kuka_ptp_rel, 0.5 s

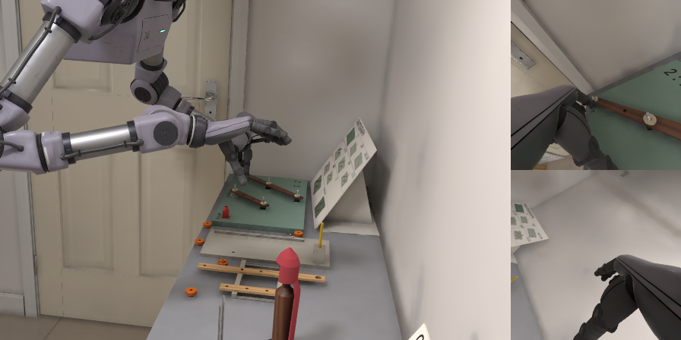R joints -35 30 140 -161 20 168, 351 -149 346, 70 8 -71, 60 48 64, 96, tips 15 -12 123, 26 105 124, 5 106 125, -16 106 122, -40 102 103. L joints -23 31 88 -7 -76 118, 232 584 67, 5 3 -100, 26 -96 -2, 69, tips 15 12 123, 25 -100 126, 5 -44 74, -11 -40 66, -27 -38 59. Torso joints 579. Base. Camera 443 -1261 690, -9 95 -31, 99 11 6

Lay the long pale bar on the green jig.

R: PTP_REL {A1 0.03, A2 0.12, A3 0.03, A4 -0.16, A5 0.02, A6 0.25}
L: PTP_REL {A1 -6.19, A2 2.02, A3 8.90, A4 -1.18, A5 2.00, A6 -5.06}
L: GRIP(59.3)
L: SET_thumb({thumb_x -0.2, thumb_y -9.8, thumb_z 1.7})
L: SET_index({index_x -0.6, index_y 6.6, index_z 1.1})
